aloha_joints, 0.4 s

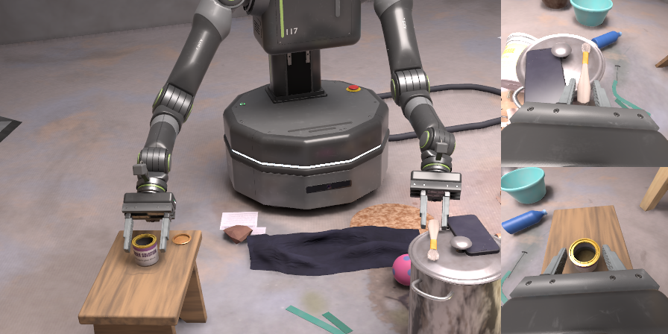R joints 28 36 56 27 -33 6, 706 -548 279, 79 -23 -56, -27 -96 1, 68. L joints 43 0 46 27 -33 -28, 784 85 268, 77 -35 -54, -42 -91 0, 33. Torso joints 157. Camera 2053 -523 1121, -88 14 -45, 19 98 -7
[0.753, -0.003, 0.806, 0.475, -0.579, -0.495, 0.30, 0.488, 0.624, 0.981, 0.475, -0.581, 0.113, 0.62, 0.157]

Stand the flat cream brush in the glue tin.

[0.752, -0.004, 0.810, 0.471, -0.582, -0.491, 0.00, 0.488, 0.624, 0.981, 0.475, -0.581, 0.113, 0.62, 0.157]
